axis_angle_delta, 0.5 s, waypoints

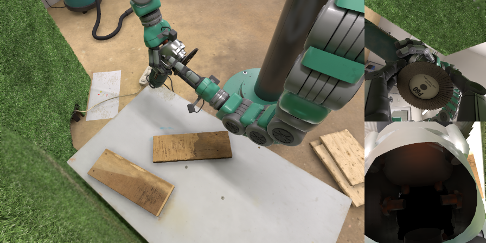R 587 -95 356, -6 33 -94, 98 19 0, 43, tips 0 -35 144, 12 21 145, -12 29 147. L 598 -50 405, 21 -94 28, 43 35 83, 81, tips 0 50 146, 12 -46 147, -12 -50 147. Camera 848 334 856, -28 -42 -86, -78 62 -6

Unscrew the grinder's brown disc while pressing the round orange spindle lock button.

right position: 0.0 -0.1 0.3; rotation: -1.00 -0.06 -0.05 1.2; gripper: 2.8; thumb: 0.0 3.1 -0.9; index: 0.0 -1.7 -0.7; middle: 0.0 -2.7 -1.0
left position: 0.0 0.0 0.1; rotation: 0.32 0.82 -0.47 0.7; gripper: 4.0; thumb: 0.0 -1.8 -0.2; index: 0.0 1.5 -0.2; middle: 0.0 1.9 -0.1
